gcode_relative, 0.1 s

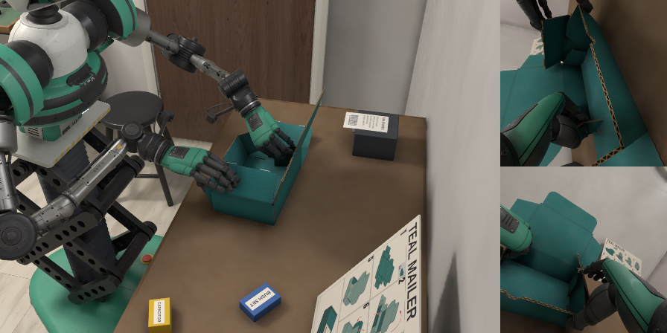R 485 -75 82, 58 8 -81, 81 -16 57, 89, tips 15 -5 124, 20 99 125, 4 98 125, -12 99 122, -27 95 107. L 576 121 40, 59 24 -77, -40 92 -2, 0, tips 11 -39 123, 22 -50 125, 5 -52 124, -13 -53 121, -27 -49 109. Base. Camera 870 -900 861, -27 73 -63, 94 33 -2

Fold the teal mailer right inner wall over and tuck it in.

T1 G91 G1 X4.7 Y-0.2 Z0.2 A0.1 B-0.1 C-0.3 S88.1
T2 G91 G1 X0.0 Y0.0 Z0.0 A0.0 B0.0 C0.0 S0.3
